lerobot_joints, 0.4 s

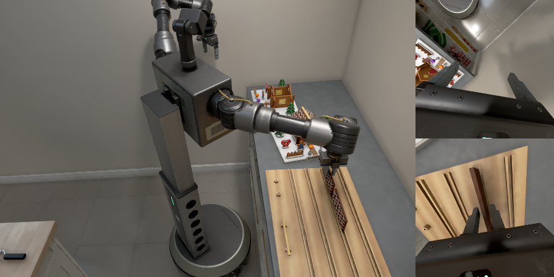R joints 94 64 -123 102 -61 -4 -108, 432 -484 88, 0 0 -100, 81 -58 0, 24. L joints -31 130 24 114 -63 25 139, 441 454 333, 0 0 -100, 0 100 0, 110. Torso joints 907. Base. Camera -454 -991 1189, 36 65 -67, 83 -56 -10
{"right_j1.pos": 94.3, "right_j2.pos": 64.4, "right_j3.pos": -123.3, "right_j4.pos": 102.2, "right_j5.pos": -60.7, "right_j6.pos": -4.1, "right_j7.pos": -108.0, "right_grip.pos": 22, "left_j1.pos": -31.2, "left_j2.pos": 130.1, "left_j3.pos": 23.9, "left_j4.pos": 113.7, "left_j5.pos": -62.9, "left_j6.pos": 24.8, "left_j7.pos": 139.0, "left_grip.pos": 100, "t1.pos": 906.9, "forward.pos": 0.0, "left.pos": 0.0, "turn_left.pos": 0.0}

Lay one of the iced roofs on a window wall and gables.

{"right_j1.pos": 93.5, "right_j2.pos": 64.1, "right_j3.pos": -123.4, "right_j4.pos": 101.9, "right_j5.pos": -59.9, "right_j6.pos": -4.7, "right_j7.pos": -108.2, "right_grip.pos": 22, "left_j1.pos": -31.2, "left_j2.pos": 130.1, "left_j3.pos": 23.9, "left_j4.pos": 113.7, "left_j5.pos": -62.9, "left_j6.pos": 24.9, "left_j7.pos": 139.0, "left_grip.pos": 100, "t1.pos": 906.9, "forward.pos": 0.0, "left.pos": 0.0, "turn_left.pos": 0.0}
